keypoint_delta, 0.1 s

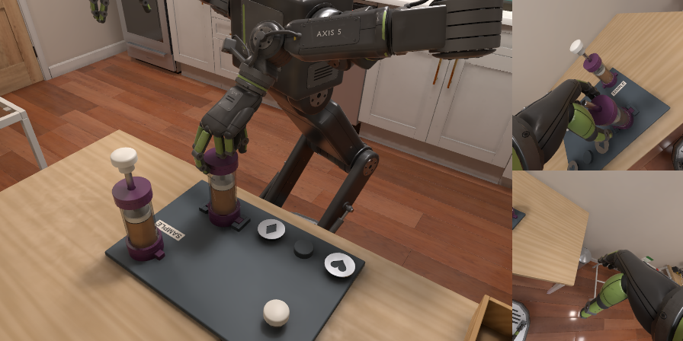R -318 291 1007, 0 100 1, -80 1 -61, 96, tips 15 -12 123, 21 106 124, 4 106 125, -13 107 122, -28 104 102. L -63 446 627, 0 100 0, 77 0 64, 75, tips 15 -2 124, 23 -92 125, 7 -92 125, -10 -40 65, -22 -39 60. Base. Camera 615, 0 61 79, 100 0 0

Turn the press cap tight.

R500500499500501501500501501 L499501498471499531532502473t500500500i500500500m499500500r500500500l501500499 B500500500
